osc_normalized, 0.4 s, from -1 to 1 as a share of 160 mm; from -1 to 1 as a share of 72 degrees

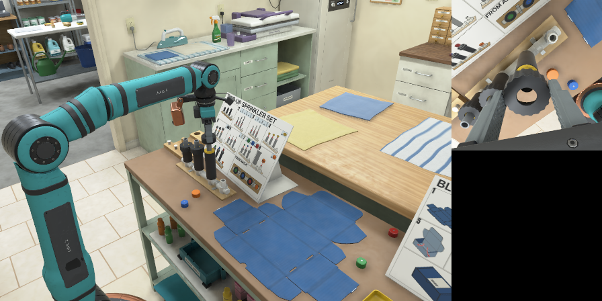R 615 -141 216, 0 0 -100, -78 -63 0, 53. Base. Camera -327 -784 793, 74 45 -49, 50 -87 -4

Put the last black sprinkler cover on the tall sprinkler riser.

[-0.002, 0.000, -0.127, 0.000, 0.000, 0.000, 0.26, 0.000, 0.000, 0.000]
